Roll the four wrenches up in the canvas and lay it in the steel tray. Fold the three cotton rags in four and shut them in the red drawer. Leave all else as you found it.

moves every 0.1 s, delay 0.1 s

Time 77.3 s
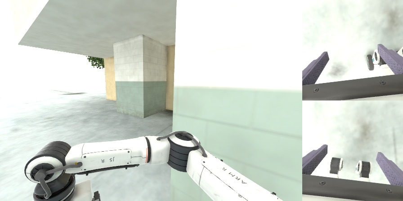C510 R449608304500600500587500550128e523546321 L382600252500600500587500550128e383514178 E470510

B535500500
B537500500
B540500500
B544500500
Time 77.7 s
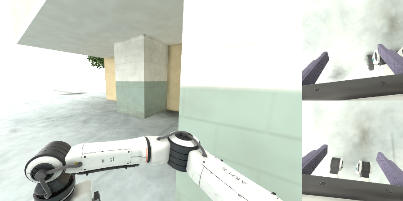C510 R449608304500600500587500550128e522546323 L382600253500600500587500550128e383514180 E470510

B547500500
B549500500
B551500500
B554501500
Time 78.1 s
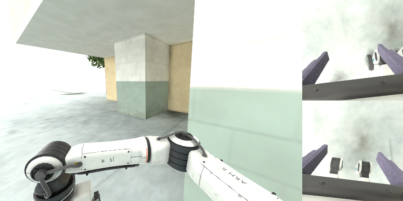C510 R449608304500600500587500550128e522546323 L382600252500600500587500550128e383514180 E470510

B556501500
B558500500
B560499500
B563500500
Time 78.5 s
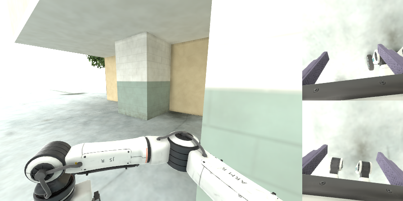C510 R449608304500600500587500550128e522546322 L382600252500600500587500550128e383514180 E470510

B565500501
B566500501
B567500500
B569500499
